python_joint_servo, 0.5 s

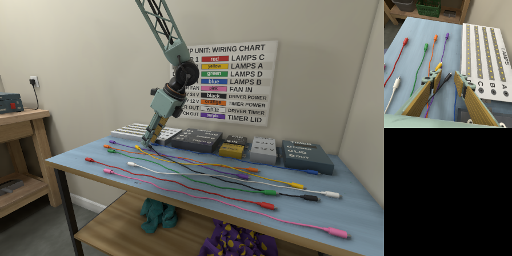R joints 26 53 93 36 55 38, 791 -197 882, 1 53 -85, 100 -1 0, 44. Torso joints 145. Camera 185 -648 1155, 89 36 -29, 38 -92 0
arm.servo_j([0.460, 0.917, 1.623, 0.620, 0.964, 0.663])
arm.gripper.move(0.044)
torso.move(0.145)

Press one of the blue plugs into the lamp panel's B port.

arm.servo_j([0.459, 0.916, 1.620, 0.615, 0.970, 0.670])
